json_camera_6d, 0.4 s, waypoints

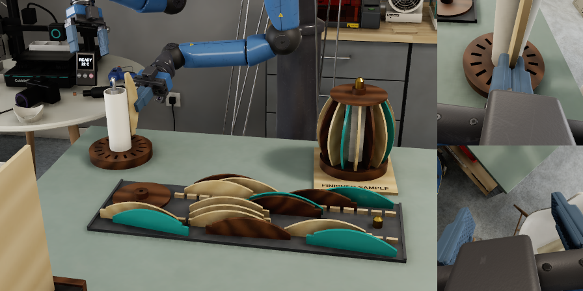R -367 -273 1787, 16 98 -10, -67 4 -74, 94. L -220 -107 1669, -40 67 -62, -90 -17 40, 5. Base. Camera 1593, -2 -90 -43
{"right": {"position": [-0.367, -0.273, 1.787], "rotation": [0.728, -0.186, -0.660, -0.666, 0.036, -0.745], "gripper": 0.094}, "left": {"position": [-0.220, -0.107, 1.669], "rotation": [-0.166, -0.722, -0.672, -0.901, -0.166, 0.401], "gripper": 0.005}, "base": [0.000, 0.000, 0.000]}

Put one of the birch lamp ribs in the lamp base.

{"right": {"position": [-0.367, -0.273, 1.787], "rotation": [0.728, -0.186, -0.660, -0.666, 0.036, -0.745], "gripper": 0.094}, "left": {"position": [-0.221, -0.095, 1.674], "rotation": [-0.167, -0.721, -0.672, -0.901, -0.166, 0.401], "gripper": 0.000}, "base": [0.000, 0.000, 0.000]}
